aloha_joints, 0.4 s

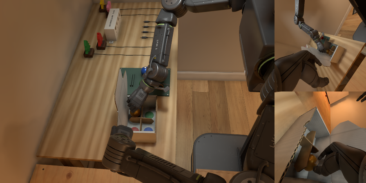R joints 78 19 -119 94 17 -36 46, 524 23 61, 43 -13 -89, 36 93 4, 11, tips 12 22 105, 13 56 105, 6 37 62, -9 34 55, -18 33 49. L joints 95 72 -101 96 126 -59 -92, 508 301 259, 34 -4 -94, 12 99 0, 24, tips 13 -14 104, 13 -65 105, 5 -36 62, -9 -34 56, -18 -32 50. Torso joints 797. Base. Camera 344 646 983, 15 -61 -78, -99 -12 -10
[1.665, 1.256, -1.766, 1.681, 2.203, -1.027, -1.601, 0.30, 0.013, -0.014, 0.104, 0.013, -0.065, 0.105, 0.005, -0.036, 0.062, -0.009, -0.034, 0.056, -0.018, -0.032, 0.050, 1.353, 0.339, -2.069, 1.634, 0.290, -0.627, 0.798, 0.14, 0.012, 0.022, 0.105, 0.013, 0.056, 0.105, 0.006, 0.037, 0.062, -0.009, 0.034, 0.055, -0.018, 0.033, 0.049, 0.797, 0.000, 0.000, 0.000]

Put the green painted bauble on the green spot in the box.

[1.665, 1.256, -1.766, 1.682, 2.202, -1.027, -1.600, 0.30, 0.014, -0.014, 0.104, 0.014, -0.065, 0.106, 0.005, -0.036, 0.062, -0.009, -0.033, 0.056, -0.018, -0.032, 0.050, 1.457, 0.398, -2.056, 1.811, 0.380, -0.713, 0.784, 0.14, 0.013, 0.022, 0.105, 0.013, 0.056, 0.105, 0.006, 0.037, 0.063, -0.009, 0.034, 0.055, -0.018, 0.033, 0.050, 0.797, 0.000, 0.000, 0.000]
